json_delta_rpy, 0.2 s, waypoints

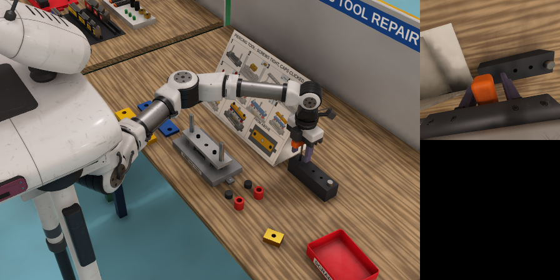R 851 -91 79, 0 0 -100, -1 -100 0, 46. Base. Camera -26 -871 1140, 42 62 -66, 82 -57 -1

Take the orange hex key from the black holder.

{"arm": {"position": {"x": 0.5, "y": 0.0, "z": -7.2}, "rotation": {"roll": 0.0, "pitch": -0.1, "yaw": 0.0}}}
